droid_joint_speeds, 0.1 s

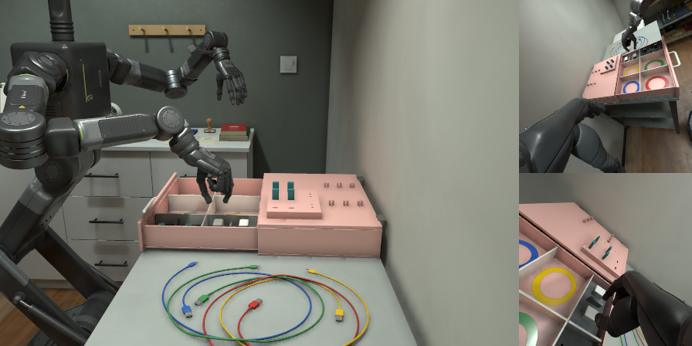R joints 47 66 -54 110 -134 61 -135, 491 -327 922, 4 0 -100, 100 1 4, 14, tips 15 26 124, 15 68 126, 7 44 74, -10 40 66, -21 39 59. L joints 60 49 -32 107 84 -90 -10, 457 213 1086, 0 0 -100, -57 82 0, 96, tips 15 12 123, 21 -106 124, 4 -106 125, -13 -107 122, -28 -104 102. Torso joints 327. Base. Camera 641 -1363 1324, -4 95 -31, 100 4 0

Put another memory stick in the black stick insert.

[0.44, -0.63, -0.04, -0.72, 0.06, 0.22, -0.35, 0.85, 0.000, 0.000, 0.000, 0.000, 0.000, 0.000, 0.000, 0.000, 0.000, 0.000, 0.000, 0.000, 0.000, 0.000, 0.000, 0.00, 0.00, 0.00, 0.00, 0.00, 0.00, 0.00, 0.00, 0.000, 0.000, 0.000, 0.000, 0.000, 0.000, 0.000, 0.000, 0.000, 0.000, 0.000, 0.000, 0.000, 0.000, 0.000, 0.000, 0.000, 0.000, 0.00]
